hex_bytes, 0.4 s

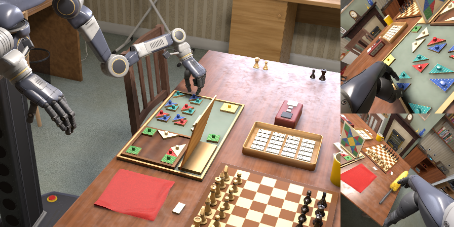R -294 662 1070, 0 100 0, 97 0 -25, 96, tips 15 -12 123, 21 106 124, 4 106 125, -13 107 122, -28 104 102. L 118 971 1846, -1 100 -1, -79 0 61, 13, tips 15 -27 124, 15 -67 126, 7 -44 74, -10 -40 66, -21 -39 59. Base. Camera 1024, 1 51 86, 100 -2 0

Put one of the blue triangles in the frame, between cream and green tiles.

8008008008008008000008008008008008008008008008008008008008008008007E9809807800800800DD6800800800800800800800800800800800800800800800800800800
